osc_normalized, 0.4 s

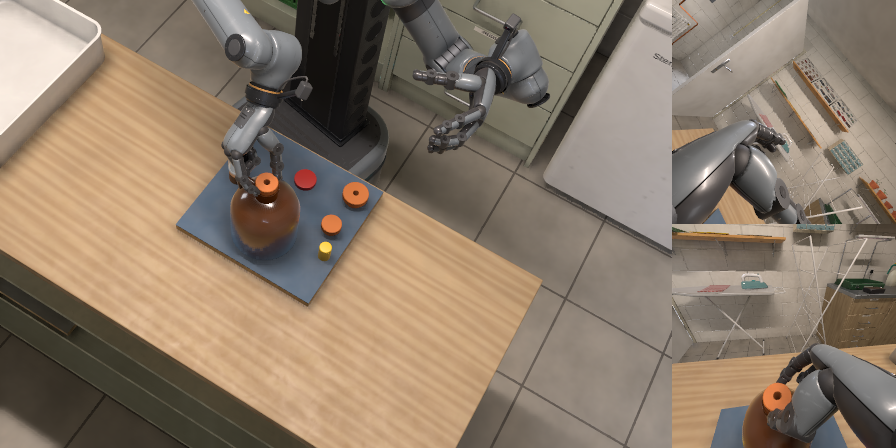R 522 351 203, 6 55 -83, 97 -23 -8, 19, tips 17 21 123, 25 68 125, 6 45 63, -14 43 56. L 310 510 386, 82 -57 8, -57 -82 1, 96, tips 17 13 122, 29 -106 124, 6 -107 125, -18 -107 121. Camera 1087 875 1476, -41 -26 -88, -68 73 10

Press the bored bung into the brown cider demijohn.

[-0.003, -0.007, 0.137, 0.000, 0.000, 0.000, 0.92, 0.000, 0.000, 0.000, 0.000, 0.000, 0.000, 0.000, 0.000, 0.000, 0.000, 0.000, 0.000, 0.000, 0.000, 0.000, 0.000, 0.000, 0.000, -1.00, 0.000, 0.000, 0.000, 0.000, 0.000, 0.000, 0.000, 0.000, 0.000, 0.000, 0.000, 0.000]
